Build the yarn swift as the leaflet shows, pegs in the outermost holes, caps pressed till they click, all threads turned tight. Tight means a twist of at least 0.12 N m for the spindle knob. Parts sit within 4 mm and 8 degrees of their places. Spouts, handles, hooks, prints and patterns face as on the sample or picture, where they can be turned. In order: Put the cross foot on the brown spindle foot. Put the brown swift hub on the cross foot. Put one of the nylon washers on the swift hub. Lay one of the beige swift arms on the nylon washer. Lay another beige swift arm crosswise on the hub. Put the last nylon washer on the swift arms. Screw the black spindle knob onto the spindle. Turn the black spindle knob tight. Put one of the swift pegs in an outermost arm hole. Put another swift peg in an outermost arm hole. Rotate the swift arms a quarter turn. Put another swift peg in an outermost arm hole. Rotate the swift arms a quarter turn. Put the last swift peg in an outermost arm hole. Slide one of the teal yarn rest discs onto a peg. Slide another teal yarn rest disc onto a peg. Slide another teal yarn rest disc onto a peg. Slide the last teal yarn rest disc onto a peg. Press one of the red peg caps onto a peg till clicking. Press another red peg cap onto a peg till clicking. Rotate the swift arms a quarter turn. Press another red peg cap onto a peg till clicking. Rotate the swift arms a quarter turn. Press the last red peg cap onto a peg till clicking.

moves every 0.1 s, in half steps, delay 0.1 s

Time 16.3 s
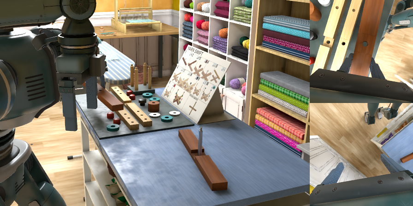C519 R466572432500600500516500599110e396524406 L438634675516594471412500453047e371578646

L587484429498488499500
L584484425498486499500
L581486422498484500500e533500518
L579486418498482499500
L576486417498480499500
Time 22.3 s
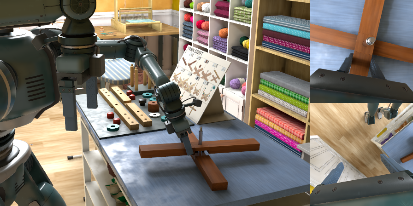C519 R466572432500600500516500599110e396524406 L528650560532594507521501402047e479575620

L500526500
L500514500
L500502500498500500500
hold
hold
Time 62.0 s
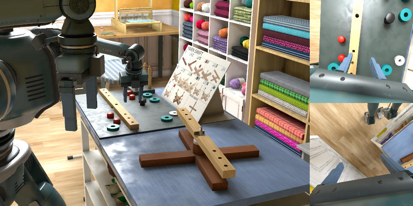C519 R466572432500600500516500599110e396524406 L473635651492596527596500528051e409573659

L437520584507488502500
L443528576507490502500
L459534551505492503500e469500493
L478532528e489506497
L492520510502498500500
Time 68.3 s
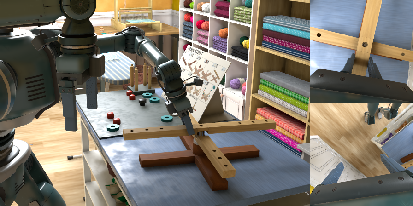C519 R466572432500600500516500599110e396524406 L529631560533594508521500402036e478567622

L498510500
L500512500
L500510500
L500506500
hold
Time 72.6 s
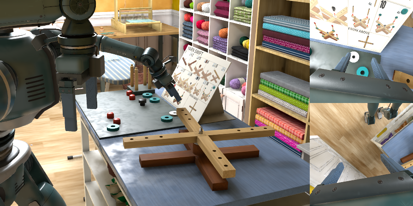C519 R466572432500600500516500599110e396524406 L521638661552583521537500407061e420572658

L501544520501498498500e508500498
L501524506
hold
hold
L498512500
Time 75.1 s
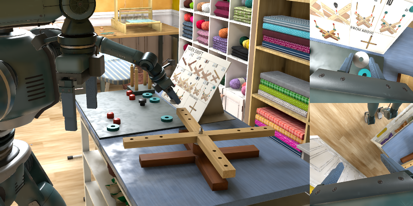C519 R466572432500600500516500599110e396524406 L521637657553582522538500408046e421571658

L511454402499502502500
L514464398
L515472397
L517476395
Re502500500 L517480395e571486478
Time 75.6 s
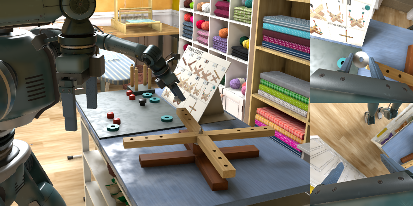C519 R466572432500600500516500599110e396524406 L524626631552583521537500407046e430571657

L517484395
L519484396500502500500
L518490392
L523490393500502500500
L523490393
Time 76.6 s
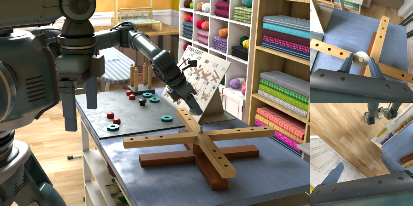C519 R466572432500600500516500599110e396524406 L537619571553582520535500406046e475564627

L517522438
L509528469
L503520489
hold
hold
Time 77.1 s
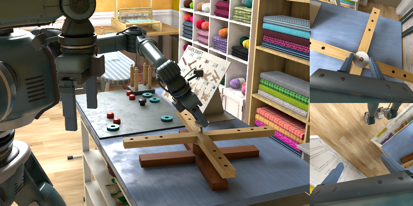C519 R466572432500600500516500599110e396524406 L539624562554582519534500406046e480566619

hold
L498508500
L496518501
L498522500
L500518500
L500512500
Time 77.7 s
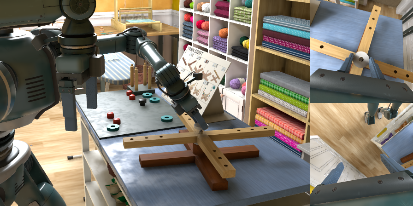C519 R466572432500600500516500599110e396524406 L539627562554582519534500406046e480568619

hold
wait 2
L500500500
L500502500
L500508500
L500512500
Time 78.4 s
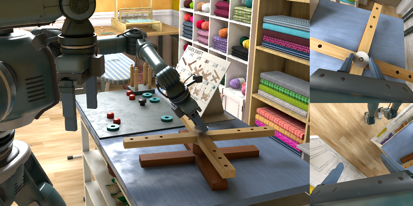C519 R466572432500600500516500599110e396524406 L539629562554582519534500406046e480568619

L500514498
L500514498
hold
hold
hold
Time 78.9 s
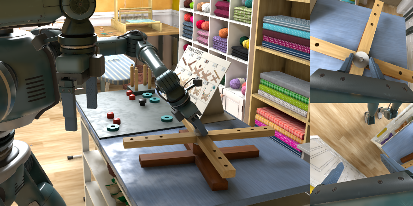C519 R466572432500600500516500599110e396524406 L539632562554582519534500406046e480570619

L500500500500500500511
hold
hold
hold
L500490500
L500470500
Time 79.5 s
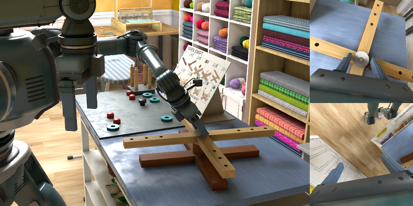C519 R466572432500600500516500599110e396524406 L539632562554582519534500406057e480570619

L494452516499494502500e490472517
L482444542498486507500e481468530
L470456571497480511500e466474552
L462480594493478514500
L456498606493478514500
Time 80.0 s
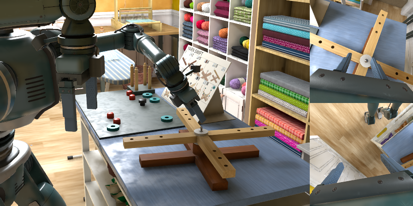C519 R466572432500600500516500599110e396524406 L534620573547585522543500410057e473564629

L454512606493480512500
L456514606493480512496
L456516606495480512500
L456516606494480510500
L456516604492480510500
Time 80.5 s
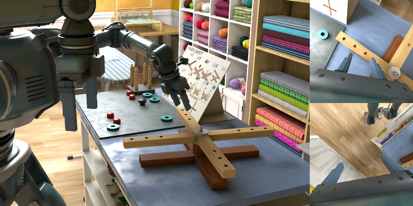C519 R466572432500600500516500599110e396524406 L523623599534591524558500419053e458567644

L456516606492480510500
L456516606492482510500
L456516606492482508500
L456514606492480508500
L458514603492482508500
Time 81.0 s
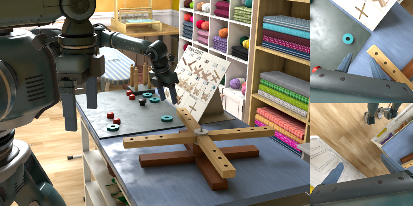C519 R466572432500600500516500599110e396524406 L511628627522595521572500430053e436570655

L458514603492482508500
L458516603492480508500
L458514603492480508500
Re500498500 L458514603491480506500e458508504
L458514603489482507500e466510502
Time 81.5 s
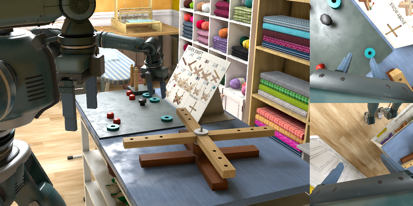C519 R466572432500600500516500599110e396524406 L498632658510598515584500446053e418571659

L458516603489480507500
L456518604489480507500
L459522599489478505500
L462528594489478505500
L469536576491480504500
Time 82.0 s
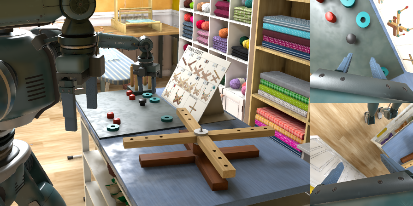C519 R466572432500600500516500599110e396524406 L487637685502600505593500462053e416572659

L481538548493486504500
L491530521496492501500
L498514507
hold
hold
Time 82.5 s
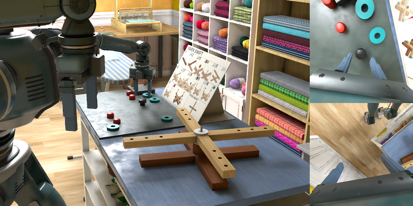C519 R466572432500600500516500599110e396524406 L483644694500600500596500471053e419572659

hold
hold
L498518500
L496538501
L499544502
L499538502
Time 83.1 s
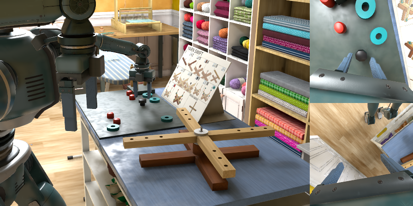C519 R466572432500600500516500599110e396524406 L483648694500600500596500471053e420572658

L500524500
hold
hold
L498500500500500502460
L498500500500500500460
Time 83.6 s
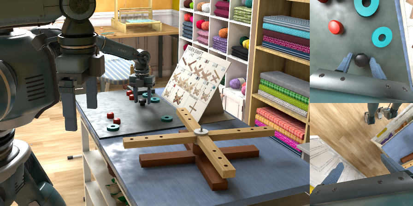C519 R466572432500600500516500599110e396524406 L483653694500600500596500471053e422572658

L500500500500500500460
L500500500500500500462
L500496500
L500480500
L501460498
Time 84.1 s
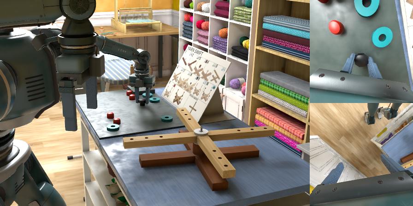C519 R466572432500600500516500599110e396524406 L483653694500600500596500471037e421572658

L506440490498498500500
L509428479498494500500
L519430452500490500500e481506499
L531442424500490500500
L539460408500488500500
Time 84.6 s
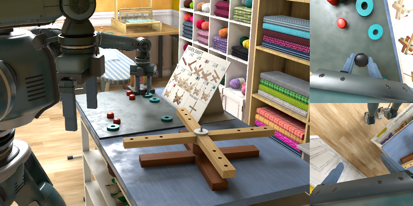C519 R466572432500600500516500599110e396524406 L486636686500600500597500476037e416572659

L541476401498488500500
L543484399498488500500
L542486397498490500500
L542486397498490500500
L541486399498488500500
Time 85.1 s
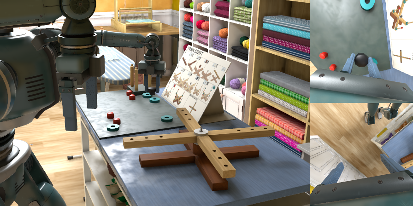C519 R466572432500600500516500599110e396524406 L496630663500600500599500485037e421571658

L541486399500488500500
L541486399500490500500
L543486399498490500500
Re500498500 L543486399498488500500e567484479
L541486399500490500500
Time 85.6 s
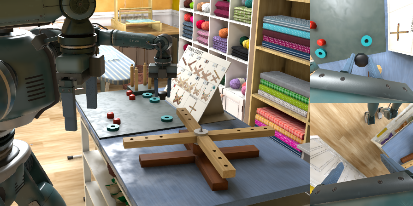C519 R466572432500600500516500599110e396524406 L508626633500600500600500496037e439569654

L541484401500490500500
L541486399498490500500
L543486399500488500500
L541486399500488500500
L541484399500490500500
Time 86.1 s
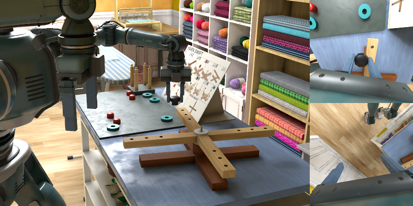C519 R466572432500600500516500599110e396524406 L519623608500600500600500505037e454566646

L541484399500490500500e567480440
L543486399500488500500
L543486399500488498500
L541490401500488498500
L540498403500488500500
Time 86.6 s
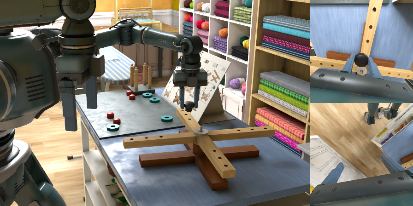C519 R466572432500600500516500599110e396524406 L531619579500600500599500517037e476562625

L537510410498488500500
L525522436498490499500
L515528467500494498500
L506522490
hold
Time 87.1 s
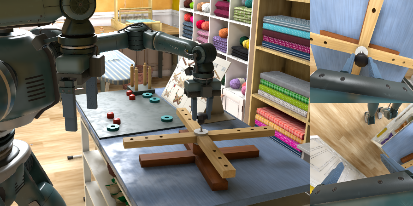C519 R466572432500600500516500599110e396524406 L538623562500600500597500525037e483564612

L500500500
hold
hold
L499504502
L499508502
L499514502
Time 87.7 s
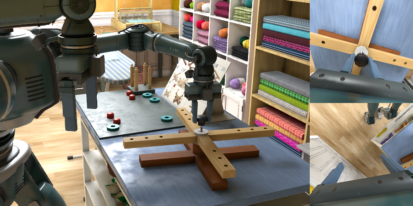C519 R466572432500600500516500599110e396524406 L538624562500600500597500525037e483564613

L499516502
L500518500
L500514500
L500508500
L500504500
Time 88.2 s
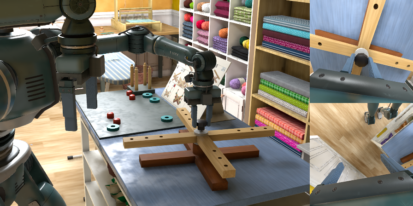C519 R466572432500600500516500599110e396524406 L538627562500600500597500525037e483566613

hold
hold
L500504500500542500500
L500504500500586500500
L500504500500606500500
L500504500500608500500
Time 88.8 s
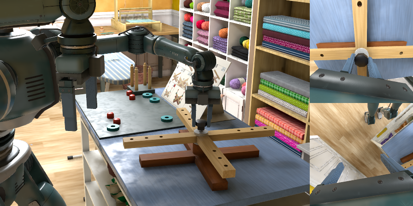C519 R466572432500600500516500599110e396524406 L538627562500600500597500476037e483566613

L500504500500610500500e500502500
L500504500500608500500
L500504500500610500500
L500504500500608500500
L500504500500608500500
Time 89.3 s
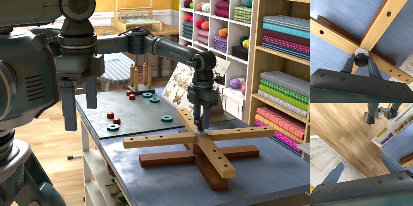C519 R466572432500600500516500599110e396524406 L538627562500600500542500409037e483567613

L500504500498610500500
L500504500498610500500e500498500
L500504500500608500500
L500504500500608500500
L500504500498610500500
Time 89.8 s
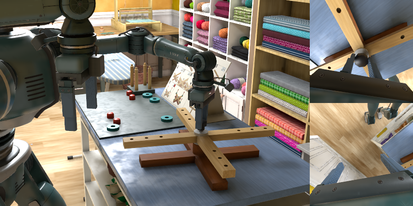C519 R466572432500600500516500599110e396523406 L538628562500600501448501415037e483567613

L500504500498610500500
L500504500498608500500
L500504500498610500500
L500504500498608500500
L500504500498608500500
